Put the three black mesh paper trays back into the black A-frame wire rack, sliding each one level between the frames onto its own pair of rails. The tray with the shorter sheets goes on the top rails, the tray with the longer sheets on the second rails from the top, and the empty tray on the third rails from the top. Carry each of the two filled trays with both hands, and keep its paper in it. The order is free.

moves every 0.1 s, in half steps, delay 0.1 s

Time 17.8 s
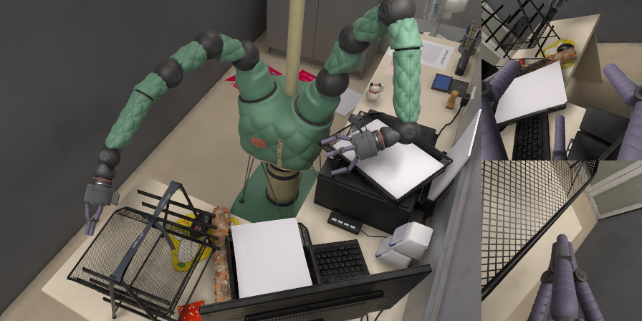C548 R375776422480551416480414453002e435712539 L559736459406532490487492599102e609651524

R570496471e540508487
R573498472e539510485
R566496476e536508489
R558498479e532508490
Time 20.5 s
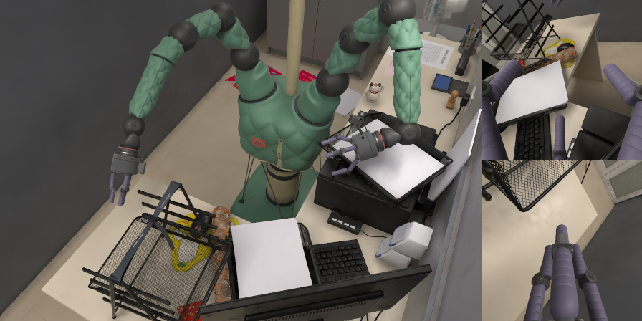C548 R397762445479564426463425445031e448684559 L559736458406532490488494599102e609652523

R600458584522516482506 L494516436471518486500
R613460568523518484500 L495522419463524482500
R627462551523518487506 L493528398454530479473
R644464532522520490500 L489534379445538477500
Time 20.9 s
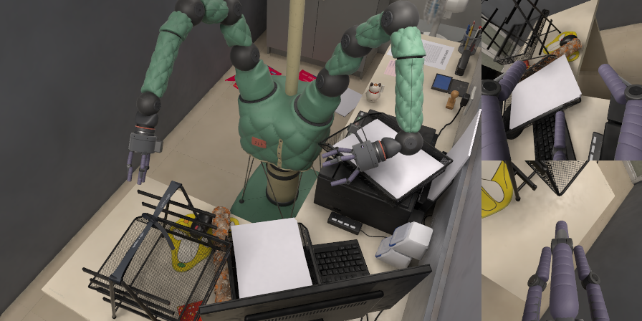C548 R412755460480574435451435442037e455671571 L558739449408538494498509600093e610655515

R657468516519520492505 L488540363439544474470
R666470502518522495500 L486542354437548476500
R672472493517522496505 L486544354437550476500
R674474484514522500500 L486546357438554477500
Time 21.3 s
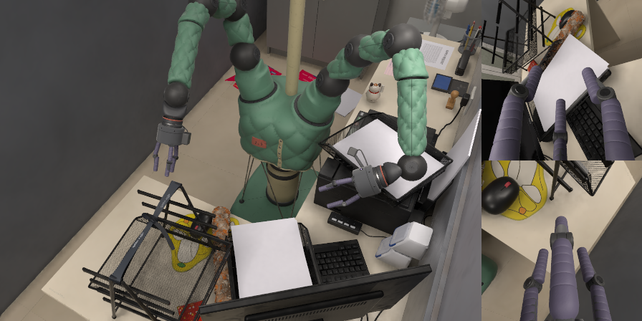C548 R436750463477581446442445441048e467668576 L557745428413549502523538589057e609664498

R672480478513520501500 L487552361438556477500
R671488469511520502500e564516438 L486562371441558478500
R666498458509520503500 L486570385445558480497
R662504446507522503500 L487576404449556482500
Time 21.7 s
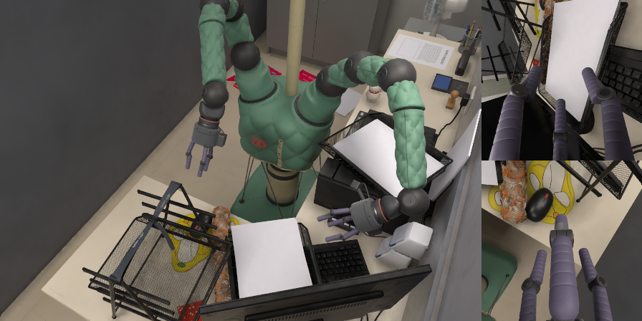C548 R463747460471585456435449444054e476669571 L555754405421561509553559561057e603680479

R657514435505522504500 L489576425455552485500
R653522426502522503500 L491572445463544489500
R647528420501520504500 L492562464472536490500
R637532417499520503500 L495548479478526493500
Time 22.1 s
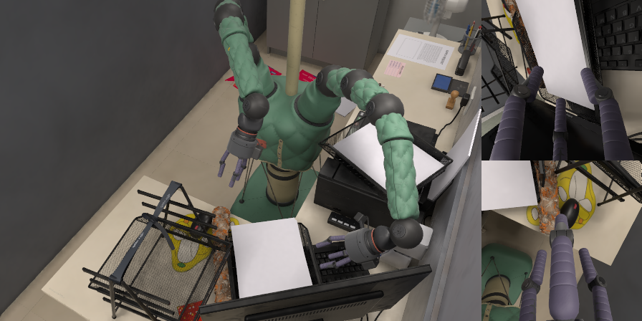C548 R488749450464586463429449451054e489673555 L553766391431571515572565526054e596698466

R631532419497520502500 L496534488485518496500
R624532422496518501500
R619532425493518500500e599594407 L497506499
R616538429490518500500
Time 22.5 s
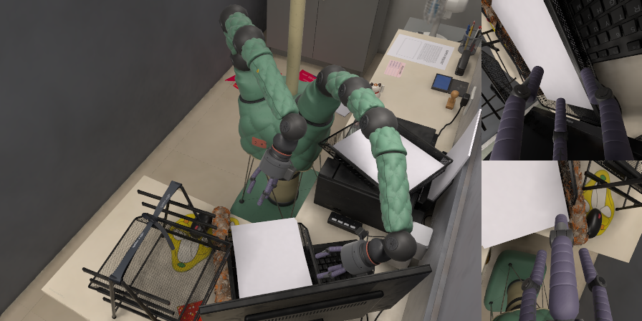C548 R510754436459585468425448459054e504683536 L552773387435574516576565510054e593705463

R616544432486518497500 L498498504
R615552438482518495500
R611554443479518495500
R599556453477516494500e575584458
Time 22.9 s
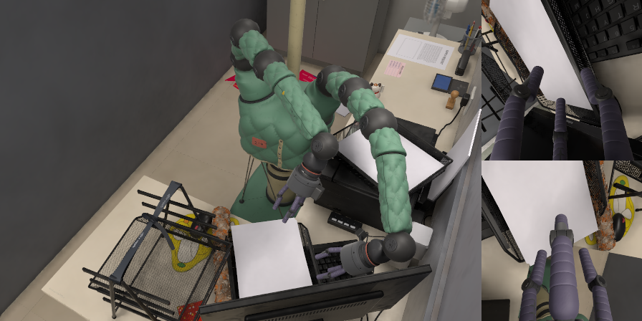C548 R529761425456584467421447470054e520698524 L552774387435574516576564510054e593705463

R584552464475514493500e559558469
R565546474477510492500
R546538485480508492500
R529526492484504494500
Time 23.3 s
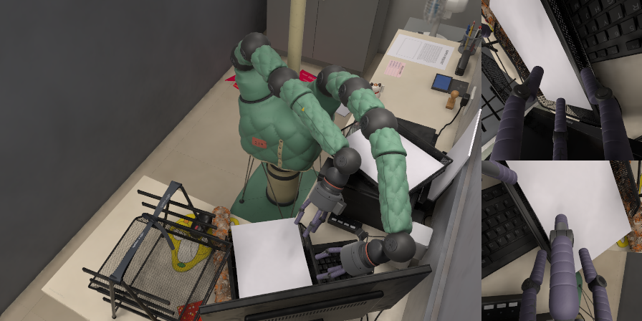C548 R544770418455581462417447484054e530709519 L552774387435574516576565510054e593705463

R516514499
hold
hold
hold
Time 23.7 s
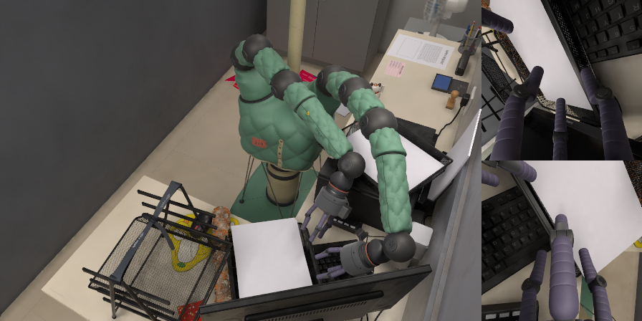C548 R547774416456579457415448489054e532711519 L552774387435574516576565510054e593705463

hold
hold
R497496502 L501494504
L499492506
R497494502
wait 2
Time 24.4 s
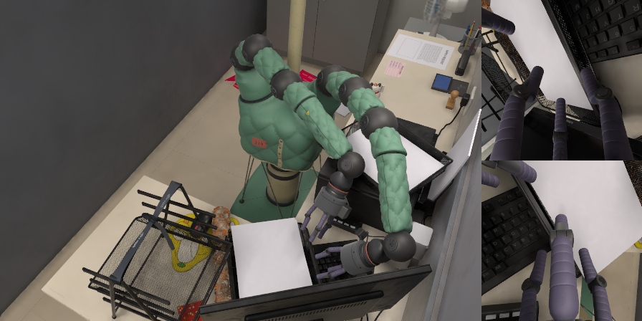C548 R547774416457579457415448489054e532711519 L552774388435574516576565510054e593704463

hold
R498498504
R498502504 L501500504
R498510504 L501508504
R499520503 L499520506
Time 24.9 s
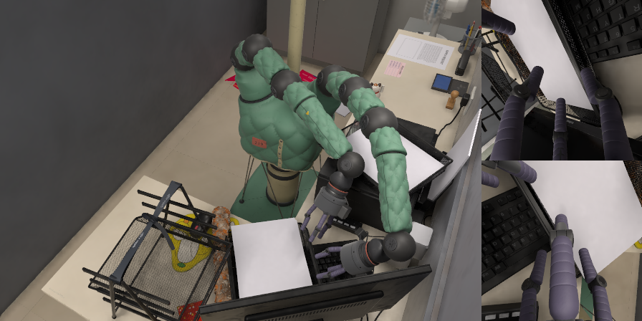C548 R547774416457579457415448489054e532711519 L552774388435574516576565510054e593704463

R498530501 L496530505
R494536499 L493536505
R492540498 L489540505
R489540495 L486538507
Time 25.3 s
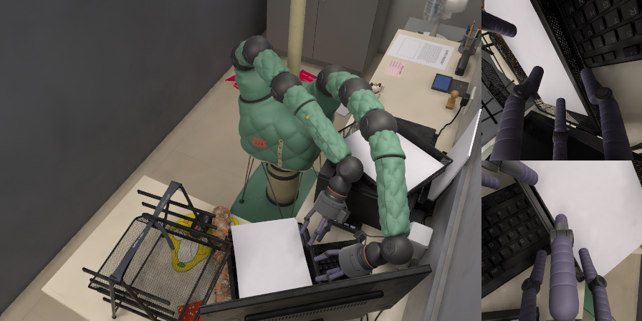C548 R547779416457579457415448489054e532714518 L552779388435574516576565510054e593706462

R487534492 L481532508
R487526492 L481524508
R487522492 L483518507
R491514494 L486512507
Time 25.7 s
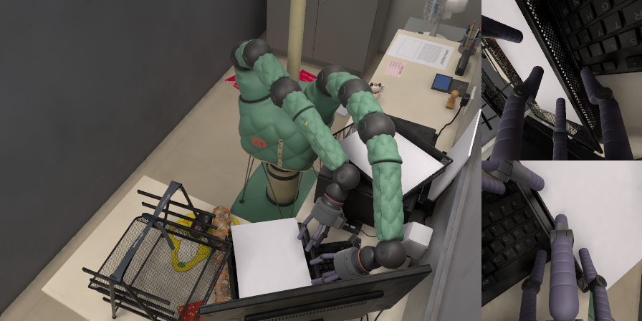C548 R545785414457579457415448489054e532718517 L549785389435574516576565510054e592709462

R492508496 L489508505
R494502499
hold
hold
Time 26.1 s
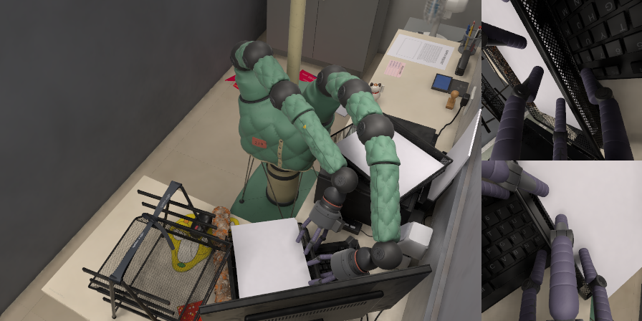C548 R544787413457579457415448489054e531720516 L548787389435574516576565510054e591709461

R499498503500500500460 L498496504500500500460
R499496503500500500460 L499496506500500500460
R499496503500500500460 L499496506500500500460
R499496503500500500460
R499496506500500500463 L499496503500500500460
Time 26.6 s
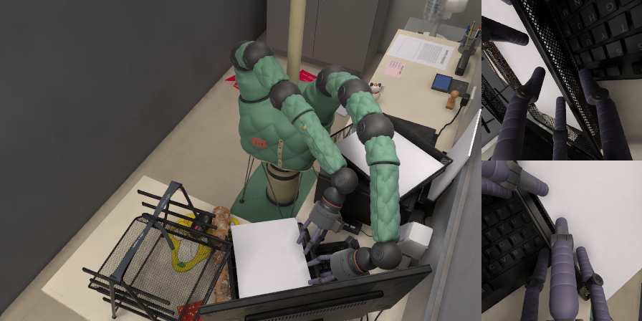C548 R544787413457579457415448489037e531720516 L547787389435574516576565510042e591709461

L499496503499500498475
R499496506
hold
hold
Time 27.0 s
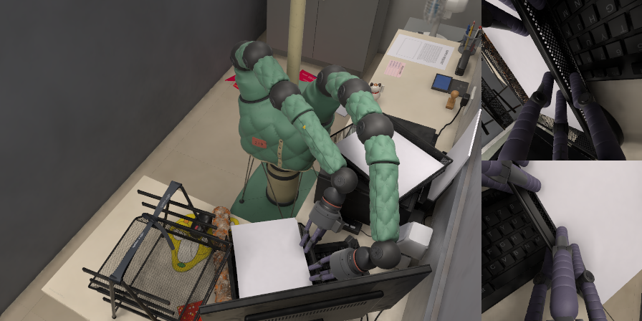C548 R544787413457579457415448489022e531720516 L547787389436575516577563510023e591709462

R499494506499500503500 L499494503499500506500
R500492507 L501492504
R500488510 L502488506498500508500
R502482513499500506500 L504482509
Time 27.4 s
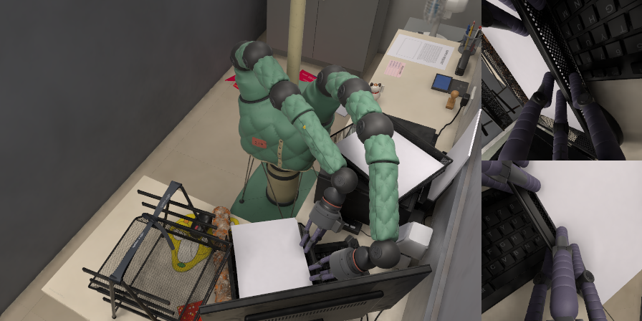C548 R544787413457579457415448489022e531720516 L548786389437576516577562510023e591708462

R507474517 L507476514498500508500
R512466521 L514468517
R519458521 L520458518498500508500
R523456523 L523454518
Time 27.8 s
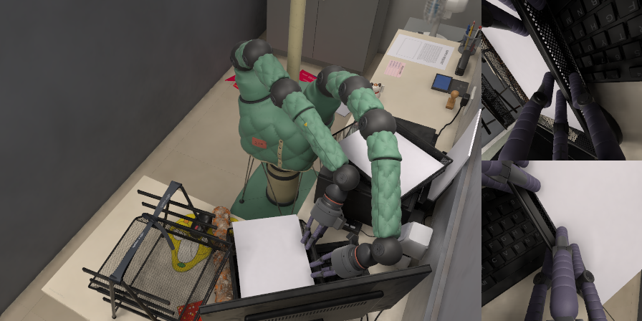C548 R545785415456579458416447489022e532718517 L549784391436575517577563510022e592705463

R524452520496500505500 L523454516
R523454518 L522458514
R517460515 L517464510
R512466511 L512470506497500507500
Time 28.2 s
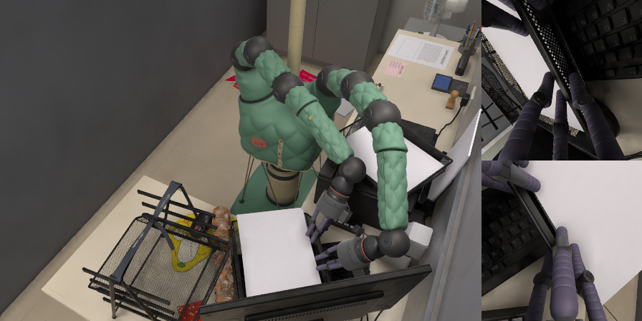C548 R549780417455579458416447489021e533714518 L553779394436575517576564510022e595700465

R507474507497498502500 L507476503
hold
hold
hold
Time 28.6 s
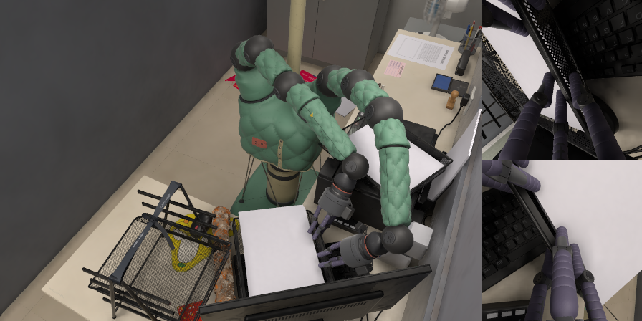C548 R550777418455579458416447489021e534713519 L554777395435575517576564510022e596698466

hold
R501482504 L502484499
R502474503 L502476499
R504460502 L505460497
R507446503496498501500 L508446497495500506500
R508430502 L511430498495498506500
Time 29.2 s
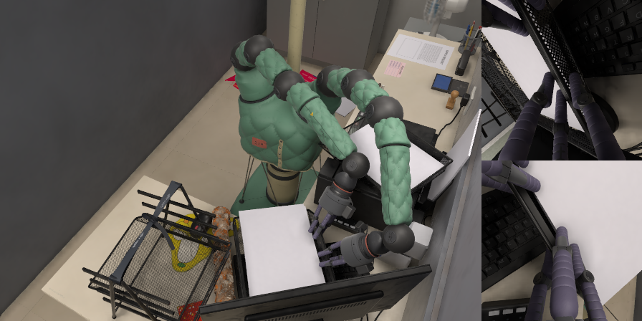C548 R551775418455579458416447489021e534712519 L554775394435575517576564510022e596697467

R511416505 L512416499
R513402508496496501500 L515402504496498505500
R513392515e505460514 L515394511496498505500
R512386531497496502500e499448527 L515388526496496505500
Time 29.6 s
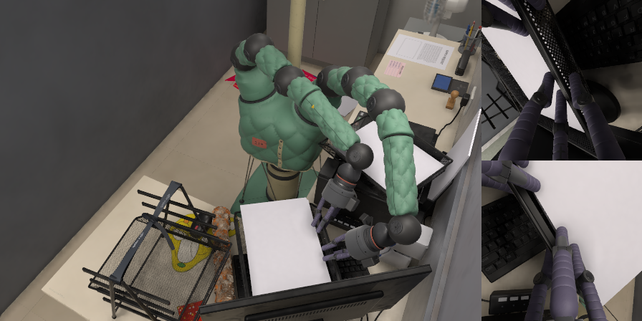C548 R552765418456579457416447488021e535707520 L556764394436575516577563511022e596691469

R510384549495494503500 L514386544496496508500
R503390571495492503500e480400555 L509392566496494508500
R497400590497490502500e466382570 L504402587496490508500
R485416608497484502500e450368586 L496418607496486505500
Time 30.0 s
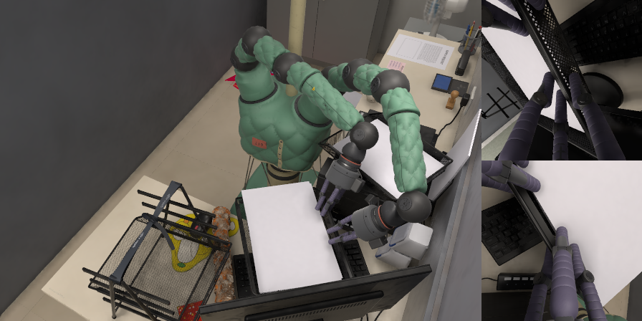C548 R554749423457578455416447486021e533696526 L558748400435575513576564512022e599679478

R474432620497482502500e438364596 L488434620497482507500
R461446627498478501500 L478450627497480507500
R451460626498476501500 L471462630497478507500
R440468624498474501500 L461470627499474506500
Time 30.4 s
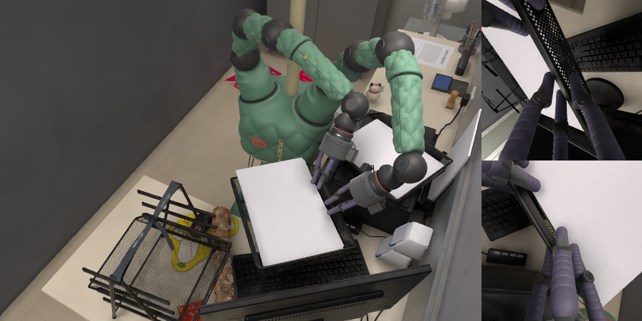C548 R551739440462578450418447479021e523674541 L557738417434575506575564519022e602662497

R426470622498472501500 L449472627496472505500
R413470621499470503500 L438474625497470507500
R401468617498468504500 L427472623497470507500
R392468611498468504500 L417472618496470505500
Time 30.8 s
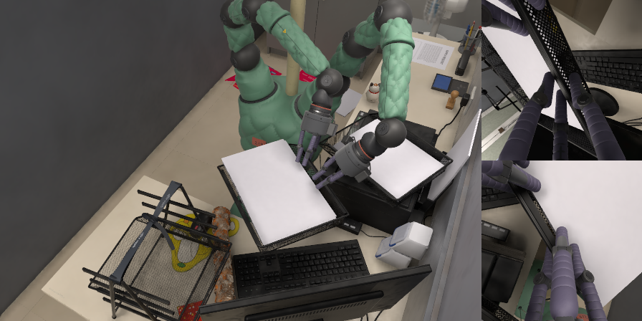C548 R540735459471578445422447466021e507661560 L550734437434575496571563531022e603651519

R385468604498470504500 L409472614495470506500e519476616
R380470600497472502500 L402472611495472506500
R375470596497472502500 L397474608495472506500
R374472589498476501500 L396474599495476506500
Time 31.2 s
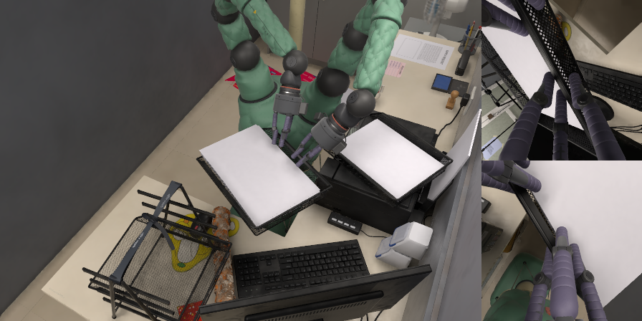C548 R522732476481578441430447453021e489656581 L536731456436575485564563543022e606647538

R382476579497480502500 L399478587493480505500
R388478570497484502500 L404480576493484505500
R394480561497486502500 L408482568493486505500
R396482557497488502500 L410482563492488506500
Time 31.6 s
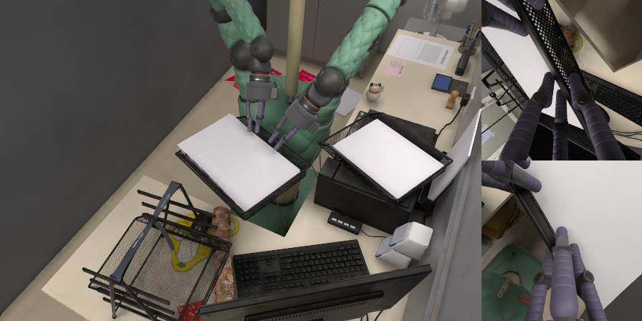C548 R504730488490578439437447443021e476656602 L520729471439576476558563552022e611648544

R397482554497490502500 L407484559492490506500
R392484555497490502500 L403486560492492506500e483520475
R386486557498490504500 L396486560493492507500e470532477
R379488557498490504500 L390488562493492507500e456540479
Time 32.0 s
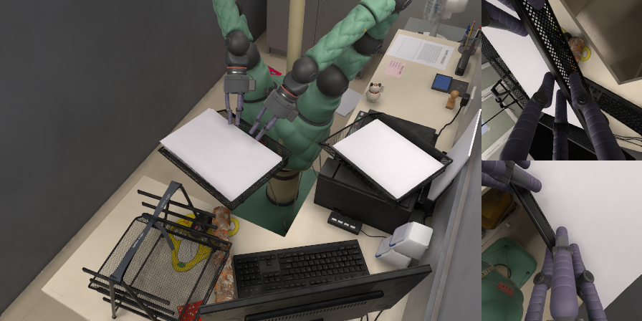C548 R488729497495578438441448438021e473656616 L505728480442576471554563556022e610649540

R374488558498490504500 L385490562493492507500
R371490555498492504500 L382490562492492506500
R368490555498492504500 L378490560493492505500
R364490553498492504500 L374490558493492505500
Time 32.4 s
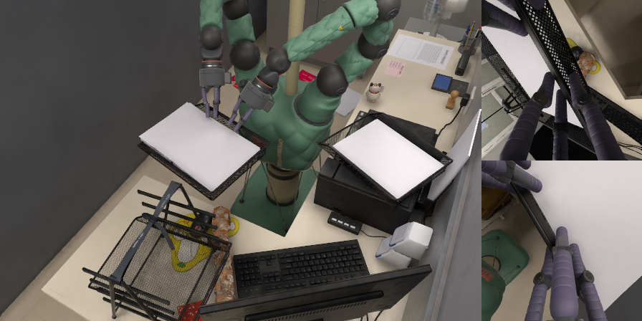C548 R469729505499578437445447435021e477654626 L487728490443575467550563559022e600653535

R358492552498494504500 L369492557493494505500
R353492551499494506500 L363492556492494506500
R349494549499494506500 L359494553492494506500
R347498545499494506500 L356498548492494506500
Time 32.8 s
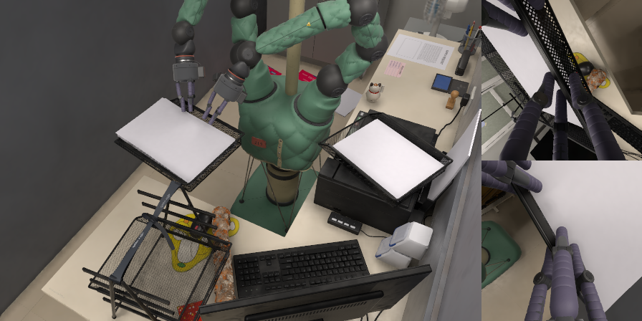C548 R447728513503578437449447432021e483650625 L466728499445576464547563562022e582655532

R345502539498496504500 L354502542492496503500
R345508532498496504500 L354508535492496503500
R342514522499496506500 L355512525492496503500
R344518510499496506500 L355518515493496505500
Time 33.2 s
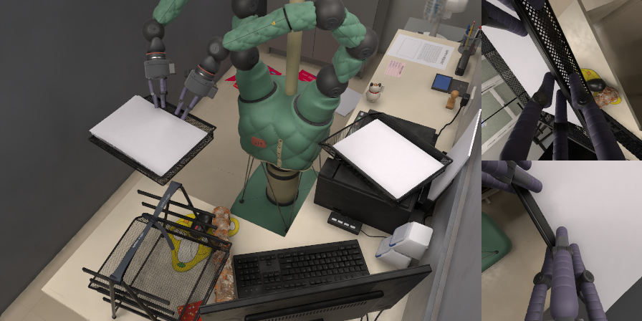C548 R423730520506577437451447431021e478648614 L443729506447575462544563564022e559658533

R348522495499496506500 L358522498493496505500
R355526476 L364526480492496503500
R370528449498498504500 L379526452e376558486
R383528423498498504500 L393526426491498504500
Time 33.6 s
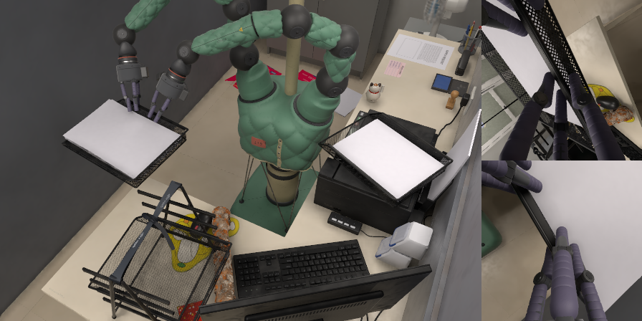C548 R399734520508577437454447429021e461652604 L419734508448575460541563565022e536665534

R402526397 L412524398
R419522379 L427522380
R433518369 L442518370
R442514367 L450512367
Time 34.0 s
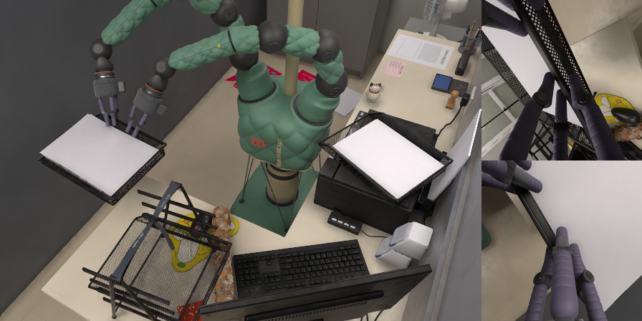C548 R382740507509578438455447428021e445660591 L402739494448575459540563566022e520675529

R450510372 L457510371
R456508380 L462506378
R464506389 L470504387
R470502397 L476500395
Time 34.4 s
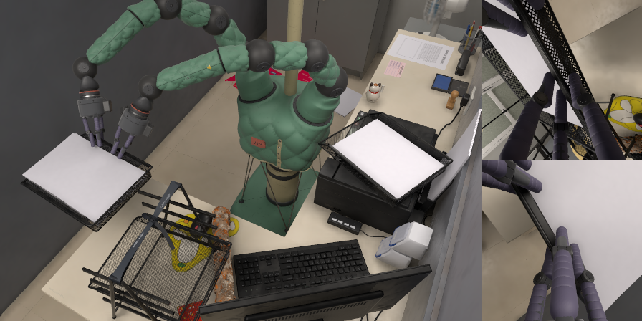C548 R373743487509578438455447428021e435670577 L394743474448575459540563566022e510685520

R476500405496504505500 L483498402491502504500
R480498412 L485496408491504504500
R484496421 L490494419
R488496433 L494492431
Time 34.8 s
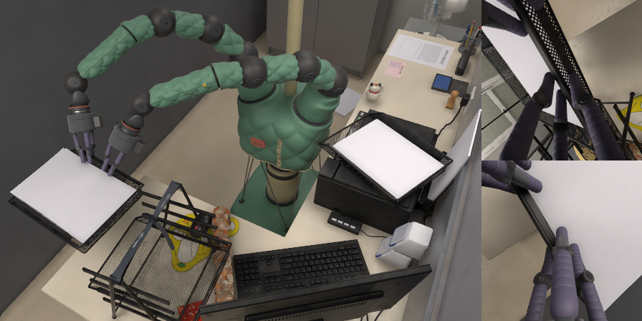C548 R369745471508578437455447428021e430679566 L389745459448575459541564566022e504695513

R491494448 L498492448
R494492463 L500490461
R497490478 L503488476
hold
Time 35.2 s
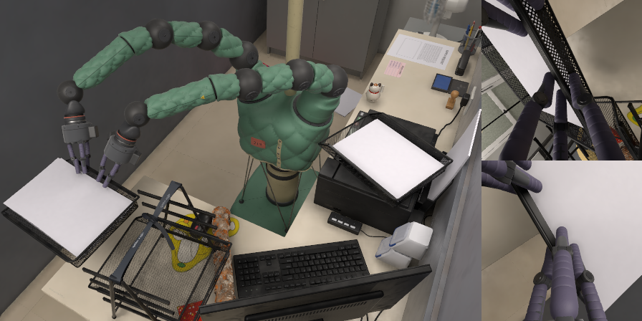C548 R367747462508578437455447428021e428685559 L387746450448575459541564565022e501702509

hold
hold
R501490494 L508486494
R502490492498500501500 L509486492493500500500
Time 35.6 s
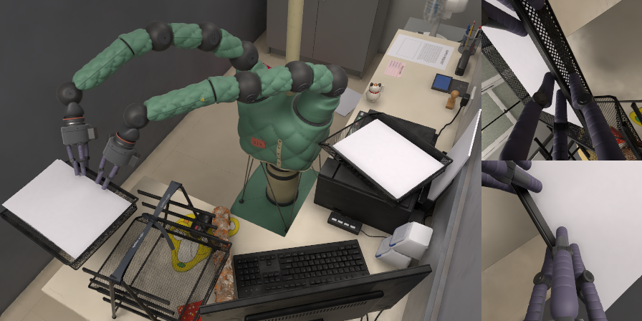C548 R367747461508577437455446429021e428686558 L387746448447575459541564565022e500704509

R504492488 L511486488
R506492484499498498500 L514486485493498497500
R510494476499496498500 L520488479493496497500
R516494470499494498500 L526488475493494497500
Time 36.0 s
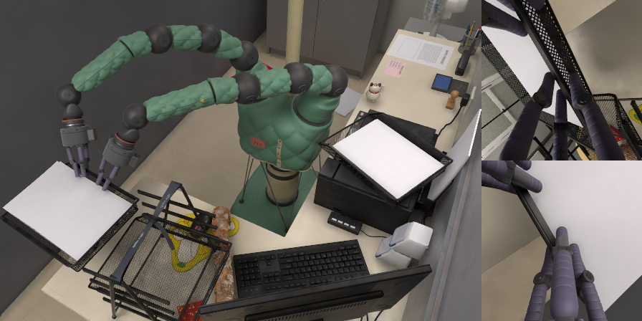C548 R368747459510577437455447428021e427687556 L388746447449576459541563566022e499705509

R521494464499494498500 L530488470493494497500
R524492461498494501500 L535488466493494500500
R528490459498492501500 L539486465493492500500
R529492458498490504500 L539488465491490501500
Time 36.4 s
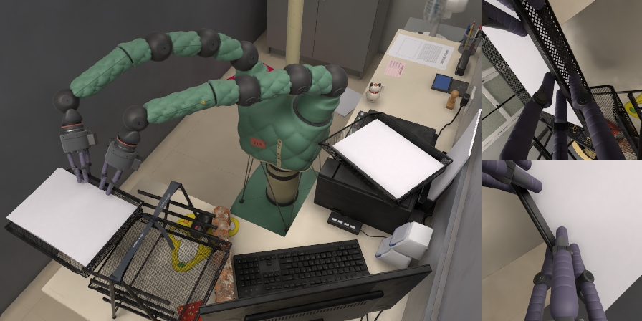C548 R371748454515577438457449425021e427692552 L392747443453577457539562568022e500706507

R529492458498490504500 L541490467493490500500
R528496459498490504500 L539492468494490502500
R527498462499490503500 L537496472494490502500
R523502467499490503500 L533498474493490500500
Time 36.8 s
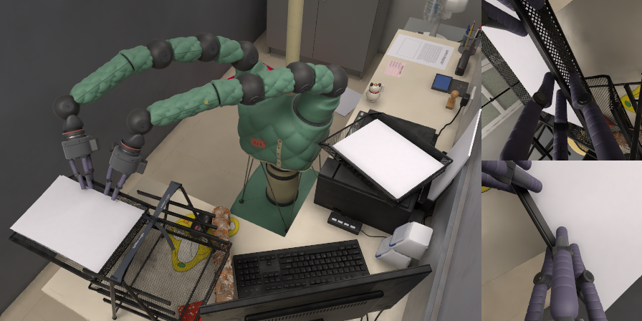C548 R375748448519577440462449423021e428696546 L397747438456577454534562570022e502703505

R518504473 L527500479493492500500
R514504481499496503500 L521500485
R511502488499498503500 L518498490496498501500
R508504490501500502532 L514498493496500501500
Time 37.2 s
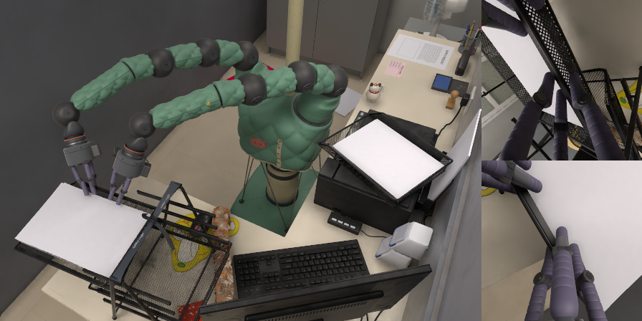C548 R378750444522577440466449421021e428701542 L400749435459577451531562572022e504703504

hold
hold
L509492499
hold
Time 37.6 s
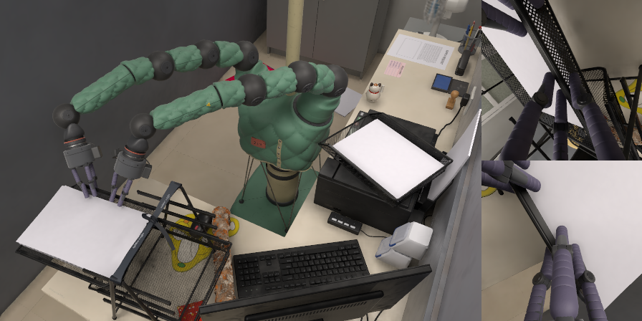C548 R378751443522577440466449421029e428703540 L401750434460577451531562572021e504703504

hold
hold
hold
hold
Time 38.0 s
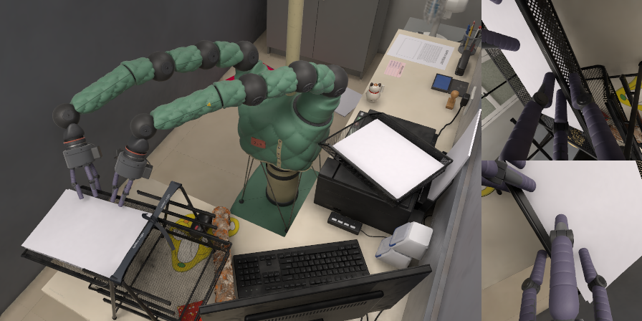C548 R378751442522578441466449421053e428703540 L401750434460578451534562571021e504703504

hold
hold
hold
R509496503
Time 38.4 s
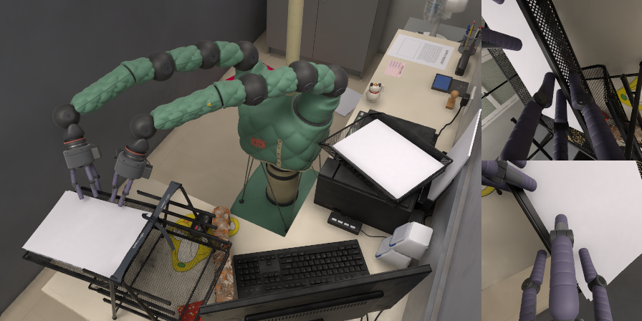C548 R378751442522578441466449421053e428703540 L401750434460577451533562571021e504702504

R512496504
R515496504
hold
hold
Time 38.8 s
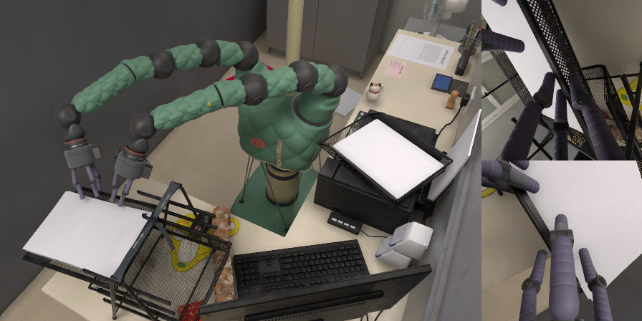C548 R379751442521578441466449421053e428702541 L401750434460577451534562571021e505702504

hold
hold
R501496504499500503500
R496496505502502503500
R488500508503504505500
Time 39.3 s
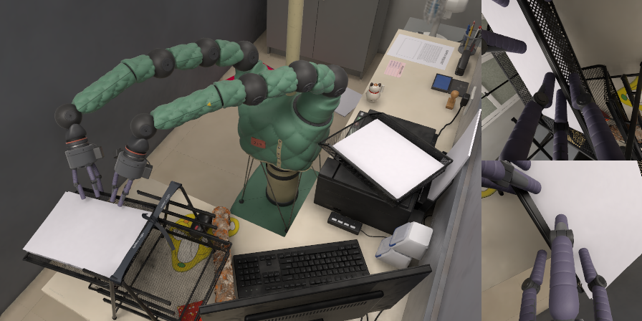C548 R379751442521578441466449421053e429701541 L401750434460577451534563570021e505702504

R482502510505506507500
R477508513506508508500
R473512514507510510500
R473514514510510510500
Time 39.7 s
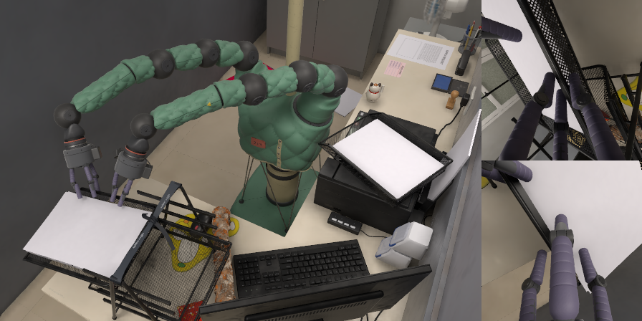C548 R375752444517580442466450421053e428702541 L401750434459577451534563570021e505702504

R475514513508510509500
R481510511506508508500
R488506511503506505500
R496502508502504503500
